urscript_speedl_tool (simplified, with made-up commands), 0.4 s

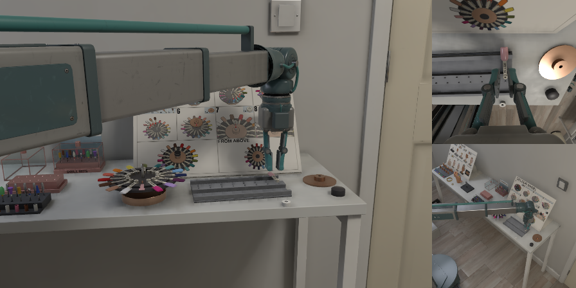R 132 272 865, -1 100 0, 99 1 13, 13. Base. Camera 323, 0 25 97, 100 1 0

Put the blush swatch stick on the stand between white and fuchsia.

speedl(in_tool([-0.001, 0.001, 0.008, 0.00, 0.00, -0.01]), a=5)
rq_move(220)
set_base([0.000, 0.000, 0.000])
